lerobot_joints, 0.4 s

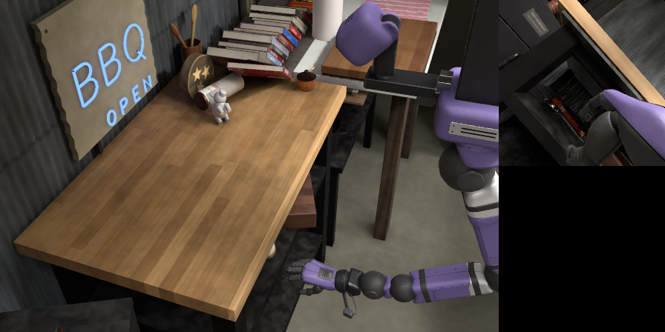R joints -14 -31 109 12 1 -6, 375 38 703, 68 -7 -73, 73 14 67, 54, tips 15 13 122, 21 82 123, 4 82 123, -13 82 119, -28 83 106. Torso joints 180. Base. Camera 57 1006 1982, 32 -71 -63, -93 -38 -5
{"j1.pos": -13.7, "j2.pos": -30.7, "j3.pos": 108.5, "j4.pos": 11.6, "j5.pos": 1.3, "j6.pos": -6.2, "grip.pos": 58, "thumb_x.pos": 15.1, "thumb_y.pos": 13.1, "thumb_z.pos": 122.2, "index_x.pos": 20.9, "index_y.pos": 81.7, "index_z.pos": 122.7, "middle_x.pos": 4.1, "middle_y.pos": 81.8, "middle_z.pos": 123.0, "ring_x.pos": -12.5, "ring_y.pos": 81.7, "ring_z.pos": 119.3, "little_x.pos": -28.1, "little_y.pos": 83.4, "little_z.pos": 105.6, "t1.pos": 179.8, "forward.pos": 0.0, "left.pos": 0.0, "turn_left.pos": 0.0}

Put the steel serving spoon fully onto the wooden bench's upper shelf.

{"done": true}
